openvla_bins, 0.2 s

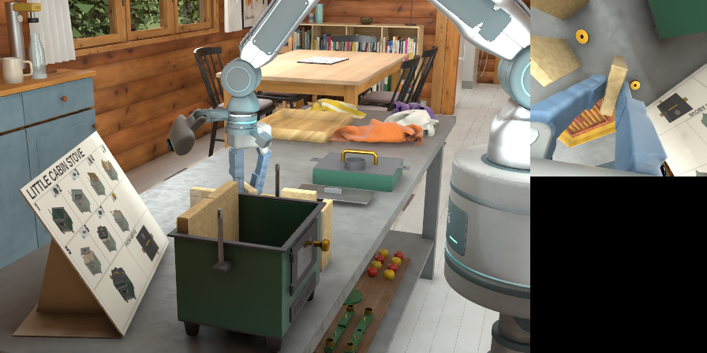R -50 36 1413, -1 96 29, -91 11 -40, 19. Base. Camera 590, 0 -96 -29

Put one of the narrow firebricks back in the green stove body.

128 111 123 128 128 128 0 128 128 128
